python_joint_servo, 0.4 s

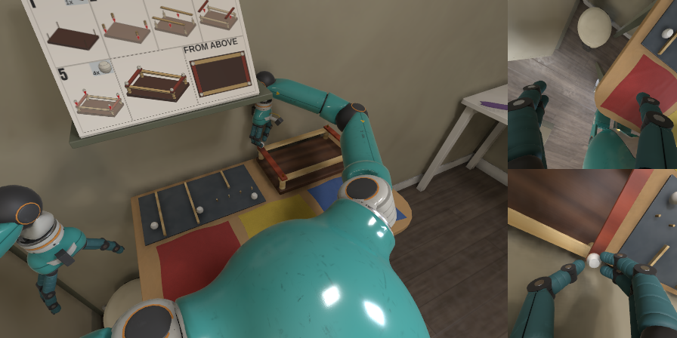R joints 98 71 -52 84 -89 100 105, 581 -298 111, 2 4 -100, -36 93 4, 22, tips 0 -20 145, 12 19 146, -12 19 147. L joints 105 114 -54 134 -61 94 -20, 331 329 184, 1 -1 -100, 34 -94 1, 126, tips 0 75 145, 12 -74 147, -12 -74 147. Torso joints 378. Base. Camera -74 147 719, 61 -38 -69, -55 -84 -3
right.servo_j([1.704, 1.231, -0.916, 1.468, -1.555, 1.745, 1.840])
right.gripper.move(0.022)
right.move_thumb(0.000, -0.020, 0.145)
right.move_index(0.012, 0.019, 0.146)
right.move_middle(-0.012, 0.019, 0.147)
left.servo_j([1.826, 1.992, -0.949, 2.342, -1.069, 1.643, -0.354])
left.gripper.move(0.126)
left.move_thumb(0.000, 0.075, 0.145)
left.move_index(0.012, -0.074, 0.147)
left.move_middle(-0.012, -0.074, 0.147)
torso.move(0.378)
base.move(0.000, 0.000, 0.000)

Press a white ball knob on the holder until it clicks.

right.servo_j([1.717, 1.233, -0.912, 1.465, -1.549, 1.761, 1.840])
right.move_thumb(0.000, -0.020, 0.146)
right.move_index(0.012, 0.018, 0.146)
right.move_middle(-0.012, 0.018, 0.147)
